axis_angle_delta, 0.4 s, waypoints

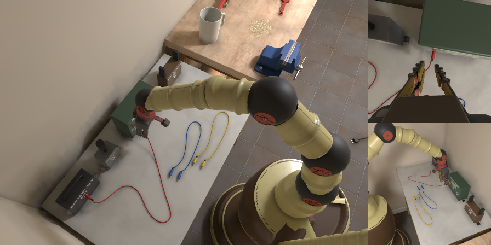R 667 184 93, 17 5 -98, 38 -93 2, 28. Base. Camera 235 444 1087, 29 -36 -89, -76 -65 1

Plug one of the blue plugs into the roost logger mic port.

position: -6.7 1.3 0.9; rotation: -0.02 -0.67 0.74 28.6
base: 0.0 0.0 0.0
